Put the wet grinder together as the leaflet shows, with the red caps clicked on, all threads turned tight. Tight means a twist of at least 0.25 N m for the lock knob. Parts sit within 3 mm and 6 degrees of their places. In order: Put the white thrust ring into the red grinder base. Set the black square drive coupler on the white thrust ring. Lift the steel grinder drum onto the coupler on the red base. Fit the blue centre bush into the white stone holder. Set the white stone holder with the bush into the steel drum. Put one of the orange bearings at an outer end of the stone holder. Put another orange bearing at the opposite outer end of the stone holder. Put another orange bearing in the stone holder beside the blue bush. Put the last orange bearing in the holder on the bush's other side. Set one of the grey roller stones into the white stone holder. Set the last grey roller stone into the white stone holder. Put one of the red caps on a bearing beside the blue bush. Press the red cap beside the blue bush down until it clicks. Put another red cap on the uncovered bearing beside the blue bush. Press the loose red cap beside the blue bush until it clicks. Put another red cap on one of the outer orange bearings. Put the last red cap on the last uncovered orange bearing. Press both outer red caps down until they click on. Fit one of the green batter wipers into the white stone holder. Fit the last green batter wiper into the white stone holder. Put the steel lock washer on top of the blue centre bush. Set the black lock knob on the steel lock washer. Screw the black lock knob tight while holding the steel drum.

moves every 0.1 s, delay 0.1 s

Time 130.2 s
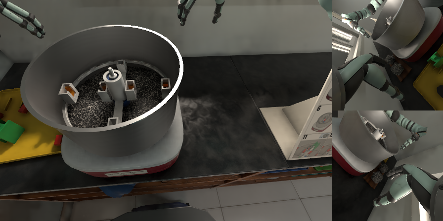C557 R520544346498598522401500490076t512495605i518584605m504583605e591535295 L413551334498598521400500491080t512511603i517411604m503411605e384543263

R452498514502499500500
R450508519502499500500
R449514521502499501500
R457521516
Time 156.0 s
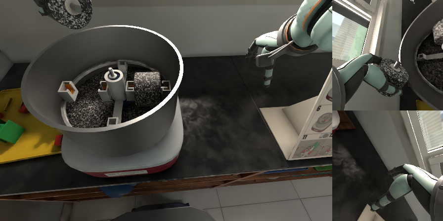C557 R561562321526596503492500600081t513489603i518589604m503589605e618514263 L454531327479596516440500420071t513502605i517418605m504417605e393524269

L506496476500481499500t500451491
L505496476500481500500
L505496476500481500500
L506497475499481500500
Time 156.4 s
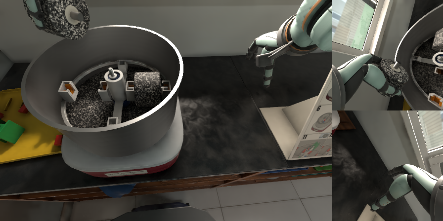C557 R561562321526596503492500600081t513489603i518589604m503589605e618514263 L456531317476597509466500406071t511502605i518418605m504417605e394516265

L505499475499481500500
L505501476500481500500
L505502478500483500500t504451491
L505505481500485500500
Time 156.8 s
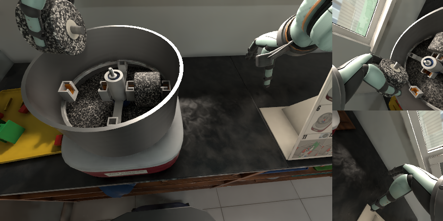C557 R561562321526596503492499600081t513489603i518589604m503589605e618514263 L458533306474597502494500400071t511502605i518418605m504417605e397506261

L503514486500489500500
L502524490500493500500
L501534495e498515512
L500540498
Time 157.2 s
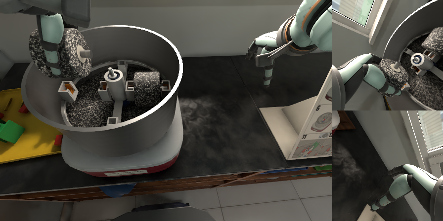C557 R561562321526596503492499600081t513489603i518589604m503589605e618514263 L459543301474597498509500400071t512502605i518418605m504417605e400501261

L499534499
L500522498
L501509497500500499500
hold
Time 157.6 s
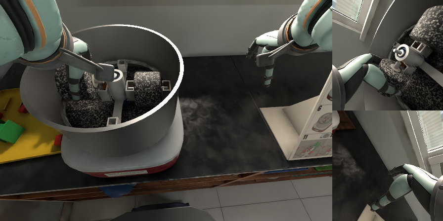C557 R561562321526596503492499600081t513489603i518589604m503589605e618514263 L459557301474597498508500400071t512502605i518418605m504417605e399508265

hold
hold
Lt504451491m499517499
hold
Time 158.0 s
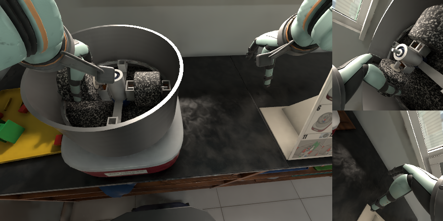C557 R561562321526596503492499600081t513489603i518589604m503589605e618514263 L459557301475597498509500400071t512502605i518418605m504417605e399509266

hold
hold
hold
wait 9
L499498499500500501500
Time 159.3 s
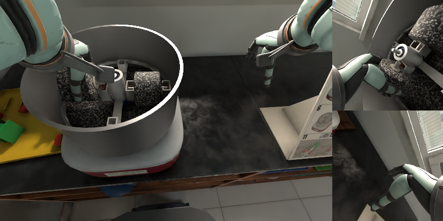C557 R561562321526596503492499600081t513489603i518589604m503589605e618514263 L459557301475597498509500400071t513502605i517418605m503418605e399509265

L498500498501501501500t502451491m501517499
L499502498
L500504498
L500502498
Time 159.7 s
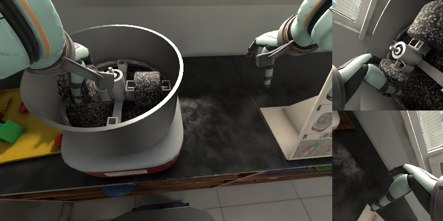C557 R561562321526596503492499600081t513489603i518589604m503589605e618514263 L459559301474597498508501400071t513502605i517418605m504417605e398509266

L500499499
hold
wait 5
Lt501451491
hold
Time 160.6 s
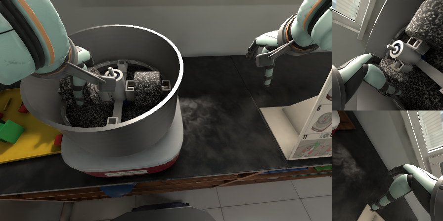C557 R561562321526596503492499600081t513489603i518589604m503589605e618514263 L459560301474597498508500400071t513502605i517418605m504418605e398510266

L500500498
L500504498
L500504498500499500500
L500501498500498500500
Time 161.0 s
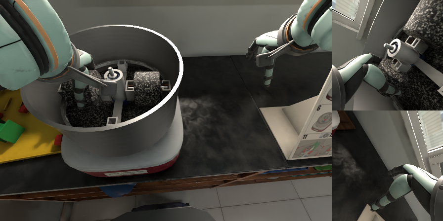C557 R561562321526596503492499600081t513489603i518589604m503589605e618514263 L459562301474597498508501400071t512502605i518418605m504417605e398511267

L500501498
L500503497
L499503497
L499502498
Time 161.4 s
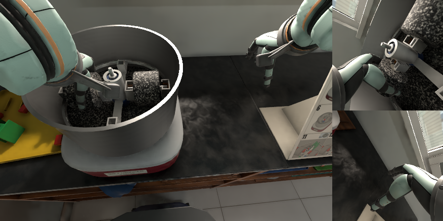C557 R561562321526596503492499600081t513489603i518589604m503589605e618514263 L459563301474596498510501400071t511502605i517418605m503417605e399511267

L499502499499500500500
R499498499 Lt505451492
L499501498
hold
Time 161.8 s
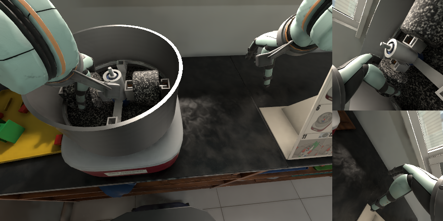C557 R560562321526596503492499600081t513489603i518589604m503589605e618514264 L459563301474596498510500400071t510502605i517418605m503417605e399511268

hold
hold
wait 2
Lt506451492m500517499
hold
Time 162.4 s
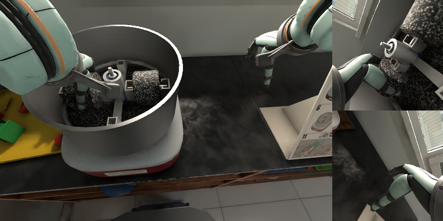C557 R560562321526596503492499600081t513489603i518589604m503589605e618514263 L459563301474596498510500400071t511502605i517418605m503417605e399511268

hold
hold
hold
hold
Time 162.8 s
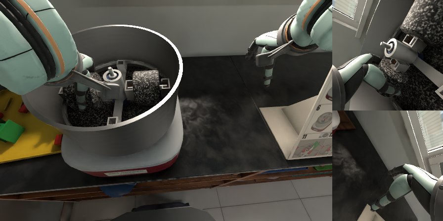C557 R560562321526596503492499600081t513489603i518589604m503589605e618514263 L459563301474596498510500400071t511502605i517418605m503417605e399511268

hold
L499502499t504462497i500525501m500513500
L499501499t501487501i500509501m500504500
L499500499t500501500i500499500m500499500
Lt500501500i500499500m500499500
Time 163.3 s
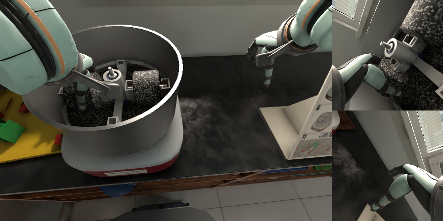C557 R560562321526596503492499600081t513489603i518589604m503589605e618514264 L458563301474596498510500400073t512503604i517417605m503417605e398511268

Lt500501500i500499500m500498500
Lt500501500i500499500m500497500
Lt500504499i500496499m500495500
Lt501505499i500495499
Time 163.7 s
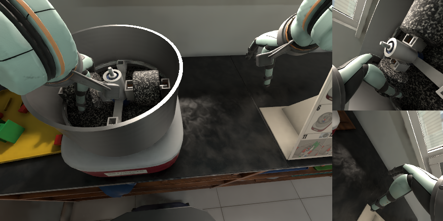C557 R560562321526596503492499600081t513489603i518589604m503589605e618514263 L458564301474596497510500400079t511506604i517415605m503414605e398511267

Li500495499
Lt501502500i500498500
Li500501500
hold
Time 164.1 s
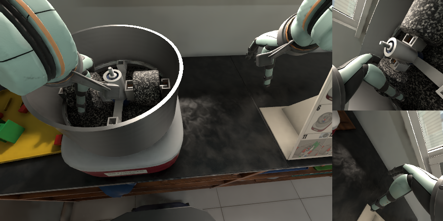C557 R560562321526596503492499600081t513489603i518589604m503589605e618514263 L458564301474596497510500400080t512511603i517409604m503411605e398511267

hold
hold
L500498498
R500492498e499497502 L500492498501500500500e502490497
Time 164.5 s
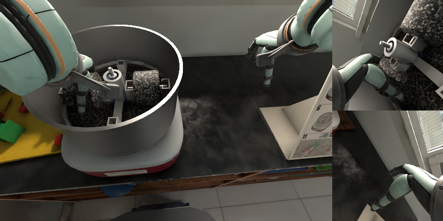C557 R560562321526596503492499600081t513489603i518589604m503589605e618514263 L458564301474596497510500400080t513510603i517411604m503411605e398511267

R500483497501500500500e500492501 L500484497e503476490
R499475496e499484500 L500476496501500500500e504466487
R500472496501500500500e498482500 L500472496e505465487
R500470498e497480500 L500470498e505465487
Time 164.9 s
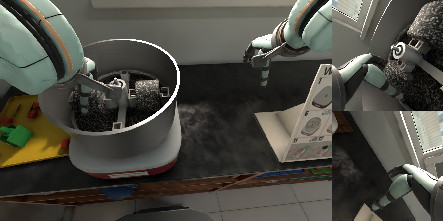C555 R560562325526596504492498600081t513489603i518589604m503589605e618519267 L458565305473596499510501401080t513510603i517411604m503411605e399510268

R499474500e497480500 L500474500e504469489
R499479501e497482501 L499479501e503475492
R499481501e497484501 L499481501e503476493
R500482501e497485501 L499482501e504477494
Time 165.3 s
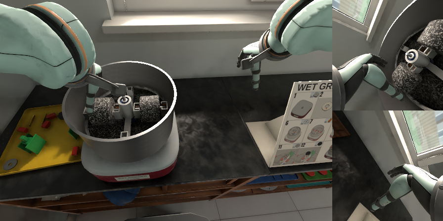C551 R559565333526596504492498600081t513489603i518589604m503589605e617523274 L457567312473596498510501401080t513510603i517411604m503411605e400509270

R500487500499500500500e498488502 L500487500e504480497
R500495500 L500494500499500500500e503487499
L499499500
hold
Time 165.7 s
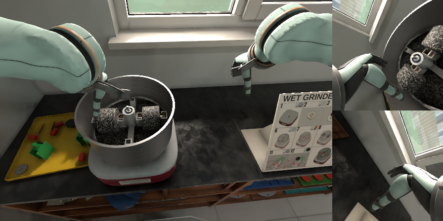C549 R559570338526596503492499600081t513489603i518589604m503589605e616527279 L457572318473596497510500401080t513510603i517411604m503411605e402508273

hold
R499497498
hold
hold
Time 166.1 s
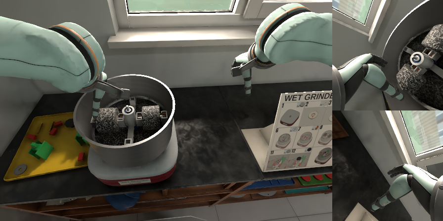C550 R559570338526596503492499600081t513489603i518589604m503589605e616526278 L457572317473596497510500401080t513510603i517411604m503411605e402508272

hold
hold
L500499499
hold
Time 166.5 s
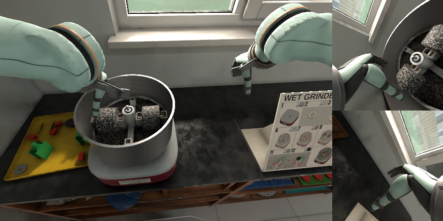C549 R559570338526596503492499600081t513489603i518589604m503589605e616526279 L457571317473596497510500401080t513510603i517411604m503411605e402508272

hold
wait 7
Lm500507500
Li498500500m500526495
Li496500500m501544478
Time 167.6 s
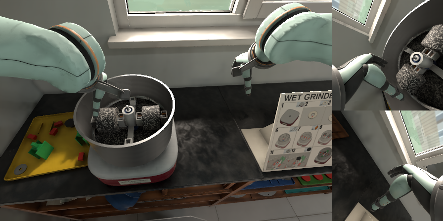C550 R559570338526596503492499600081t513489603i518589604m503589605e616526279 L457572317473596497510500401080t513510603i517411604m503412605e402508272

Li496500500m502542463
Lm502526464
hold
hold
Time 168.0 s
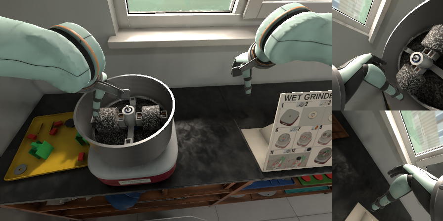C550 R559570338526596503492499600081t513489603i518589604m503589605e616526279 L457572317473596497510500401062t513510603i513411604m505461572e402508272

Lm500501497
hold
Lm500500499
L495496500t500496501i499509501
L484491502500501500500t500491501i499515501
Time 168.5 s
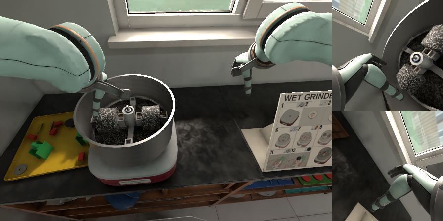C550 R559570338526596503492499600081t513489603i518589604m503589605e616526279 L457571317473596497510500401060t513510603i513411604m505463563e402508272

L469489505500503501500t500489501i500515501
L453492508500504501500t500487500i500513500
L444500510501504502500t500489500
L443514510501504502500t500489500i500506500
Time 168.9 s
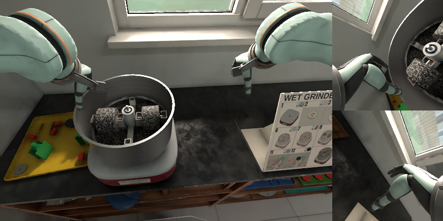C550 R559570338526596503492499600081t513489603i518589604m503589605e615526278 L444568320473596498506500400041t513499605i513428605m505463563e391512264

L446526510500504502500t500497500
L449534510500504502500t501485499i502516498m500500498
L451537509501504502500t500499500i500502500m500500499
L452539508501504502500t500497500
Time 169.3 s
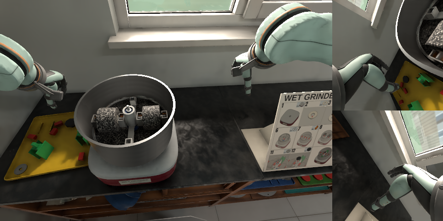C549 R559569338526596503492499600081t513489603i518589604m503589605e616526279 L420579325470595500500500400026t513489605i513436605m505463562e378523252

L453541508501504502500i499494501m500500501
L454543508501503502500
L456545508500503502500
L457546509500504502500e498513504
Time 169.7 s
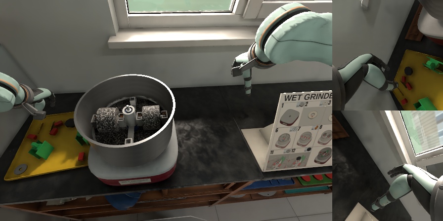C549 R559569338526596503492499600081t513489603i518589604m503589605e616526279 L399598329467594502495500400024t513486605i513435605m505463562e373531245

L461546508501504502500
L470545506
L481542503501501500500
L493534501
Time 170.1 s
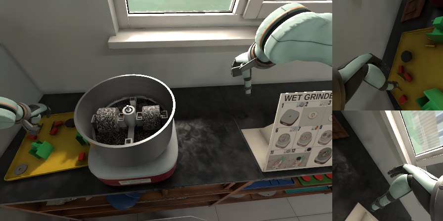C549 R559570338527596503492499600081t513489603i518589604m503589605e616526279 L381621332465594504490500401024t513486605i513435605m505463562e372541249

L500524500
L502511500
L502501500
hold
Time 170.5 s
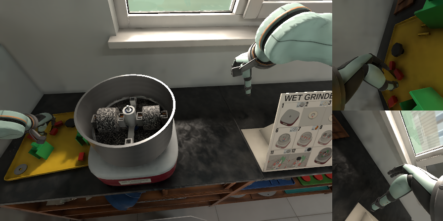C550 R559570338527596503492499600081t513489603i518589604m503589605e616526279 L380630332465594504489500401024t513486605i513435605m505463562e373544251

hold
hold
hold
hold
hold
hold
L501498499
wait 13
L501500501500501501500
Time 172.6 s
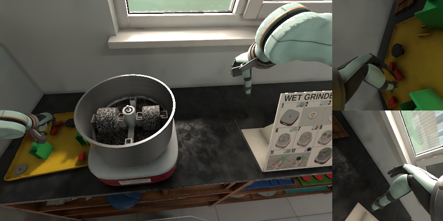C549 R559570338527596503492499600081t513489603i518589604m503589605e616526279 L380630333465594504489501401024t513486605i513435605m505463562e373544251

L501502502
L500504501499501501500
L500506500
L501509499
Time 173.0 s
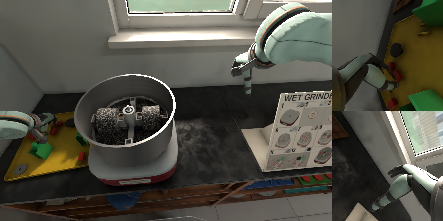C549 R559570338527596503492499600081t513489603i518589604m503589605e616526279 L380632333464593504488500401024t513486605i513435605m505463562e373545252

L501511499
L500507499
hold
hold
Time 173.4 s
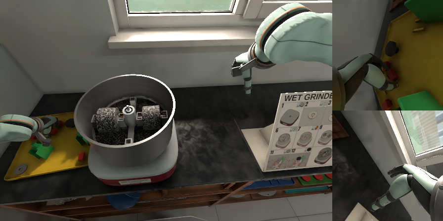C549 R559570338527596503492499600081t513489603i518589604m503589605e616526279 L380636333464593504488499401024t513486605i513435605m505463562e374548253

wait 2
L501499499t500498500i500501500
L501500499t500494500i500505500
L501500499
L500500499t500495500i500506500
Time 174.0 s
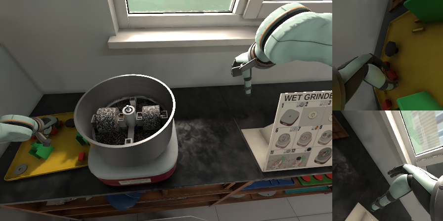C549 R559570338527596503492499600081t513489603i518589604m503589605e616526279 L380636333464593504488499401021t513484605i513436605m505463562e374548254

Lt500495500i500506500
Lt500499500i500503500
L501496499t500494498i501507498m500500499
L501485499t501488497i502512497m500500497
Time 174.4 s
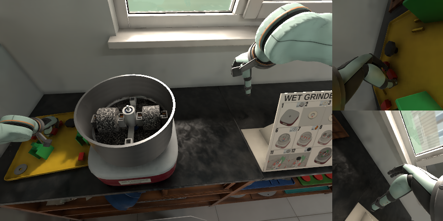C549 R559570338527596503492499600081t513489603i518589604m503589605e616526279 L380636333464593504488499401016t513481605i513440606m505463562e373549254

L503472499t501486496i502513496
L512458497501499500500t501486497i501513497m500500497e499477493
L523449495501498500500m500500497
L531446493500498500500
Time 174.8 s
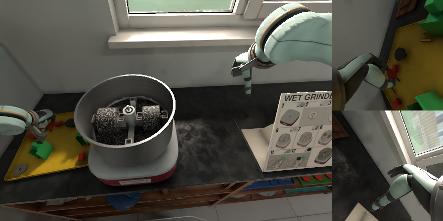C549 R559569338527596503492499600081t513489603i518589604m503589605e616526279 L383623333464593504489500401014t513480604i513441605m505463559e373542251

L535446493499498500500m500500497
L537447493499497500500
L538446493500497500500
L539448492500497500500m500500498
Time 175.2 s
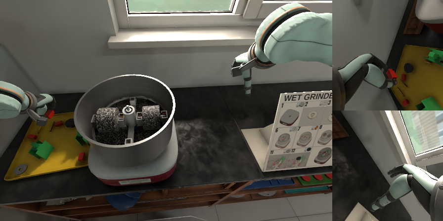C549 R559570338527596503492499600081t513489603i518589604m503589605e616526279 L398600330464593503493500400014t513479604i512441605m505463556e373533248

L542450491500497500500e511480512
L545453491499497499500
L548456491499496499500m500499498
L549458491500496500500
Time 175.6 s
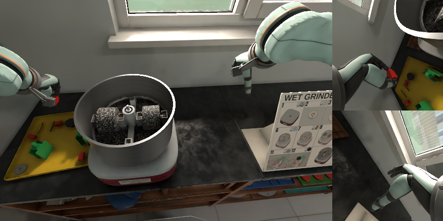C550 R559569338527596503492499600081t513489603i518589604m503589605e616526279 L417579327465594501497500400014t513479604i512441605m505463554e377525251

L549462491500497500500
L552473490500497500500
L555486489500496500500
L559498488500495500500e547474533
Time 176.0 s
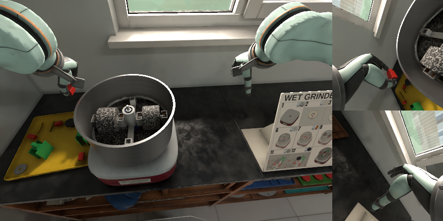C550 R559569338527596503492499600081t513489603i518589604m503589605e616526279 L439566323464593500502501400015t513479604i512441605m505462553e388514262

L559506488500496499500
L551512490500497499500
L538517492500497499500
L522520494
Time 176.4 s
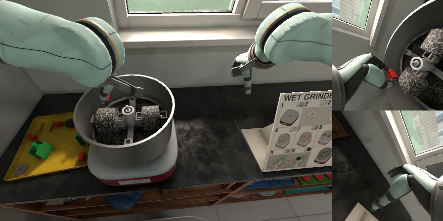C550 R559570338526596503492499600081t513489603i518589604m503589605e615526279 L462570319464593498508501400015t513479604i512441605m505462553e409505275

L509520496
L501512498
L499503499
hold
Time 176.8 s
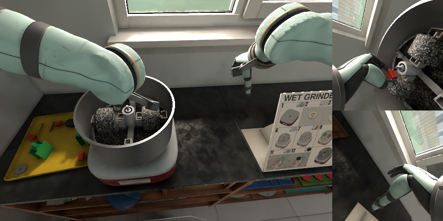C550 R559570338526596503492499600081t513489603i518589604m503589605e616526278 L467577318465594497509501400015t513479604i512441605m505462553e417507281

L500498498500500500500
hold
hold
hold
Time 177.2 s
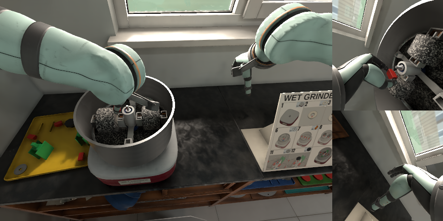C550 R559570338526596503492499600081t513489603i518589604m503589605e616526278 L467577318465594497509501400015t513479604i512441605m505462553e417507281

hold
L499499499
L498499499
L498499499
hold
L499499499
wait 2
